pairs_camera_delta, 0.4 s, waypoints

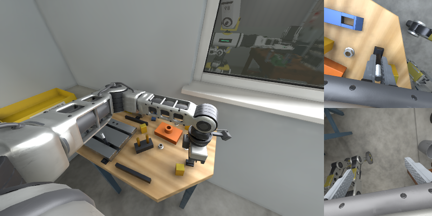R 477 233 105, 0 79 62, 87 31 -39, 110. L 114 191 416, 0 79 61, -20 60 -77, 11. Base. Camera 454, 0 -79 -61

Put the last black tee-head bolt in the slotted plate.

L: position x=-12 y=-24 z=-11 rotation rx=+0.0 ry=+0.4 rz=+0.3 grip=-11 | base forward=+0 left=+0 turn_left=+0.0
